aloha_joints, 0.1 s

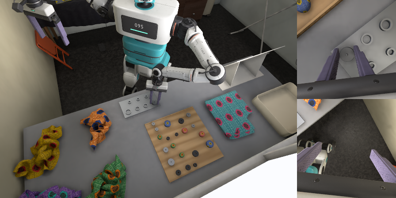R joints -12 131 32 96 -49 98 -155, 385 -356 424, 0 0 -100, 0 -100 0, 128. L joints 85 43 -121 136 -132 75 116, 321 178 31, 23 5 -97, 24 -97 0, 38. Torso joints 383. Base. Camera 858 283 954, -50 -14 -85, -34 94 5
[1.484, 0.754, -2.114, 2.368, -2.303, 1.312, 2.033, 0.30, -0.217, 2.281, 0.557, 1.681, -0.848, 1.708, -2.697, 1.00, 0.383, 0.000, 0.000, 0.000]

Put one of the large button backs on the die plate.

[1.480, 0.754, -2.116, 2.365, -2.308, 1.309, 2.033, 0.37, -0.218, 2.282, 0.557, 1.680, -0.847, 1.708, -2.697, 1.00, 0.383, 0.000, 0.000, 0.000]
